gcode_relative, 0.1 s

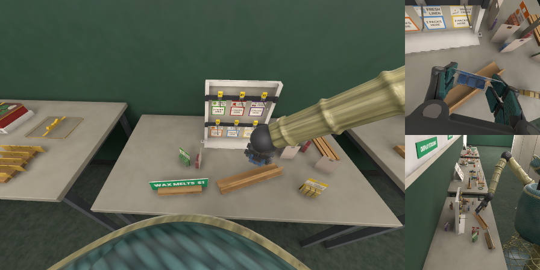R 599 63 152, 49 2 -87, 6 -100 1, 72. Base. Head 33 45. Camera 118 44 687, 59 39 -71, 55 -84 0

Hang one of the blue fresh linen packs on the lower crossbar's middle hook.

G91 G1 X0.8 Y16.4 Z-4.2 A0.2 B-0.1 C4.2 S69.0
